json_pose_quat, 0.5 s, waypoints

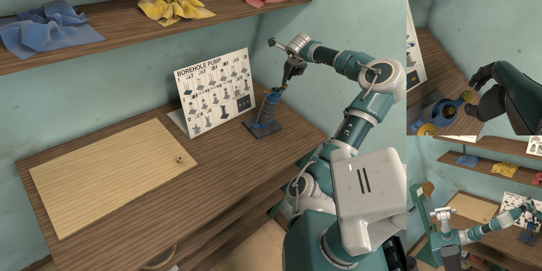R 96 -757 264, 0 0 -100, -36 -93 0, 33, tips 13 23 124, 24 71 125, 6 71 125, -10 40 62, -22 39 58. Base. Camera 340 260 886, 4 -69 -72, -98 -18 12
{"arm": {"position": [0.096, -0.757, 0.264], "rotation": [0.000, -0.983, 0.182, 0.000], "gripper": 0.033, "thumb": [0.013, 0.023, 0.124], "index": [0.024, 0.071, 0.125], "middle": [0.006, 0.071, 0.125], "ring": [-0.010, 0.040, 0.062], "little": [-0.022, 0.039, 0.058]}, "base": [0.000, 0.000, 0.000]}

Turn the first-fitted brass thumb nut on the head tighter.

{"arm": {"position": [0.134, -0.719, 0.263], "rotation": [0.000, -0.993, -0.119, 0.001], "thumb": [0.014, 0.022, 0.124], "index": [0.025, 0.070, 0.125], "middle": [0.007, 0.071, 0.125], "ring": [-0.010, 0.041, 0.066], "little": [-0.021, 0.039, 0.059]}}
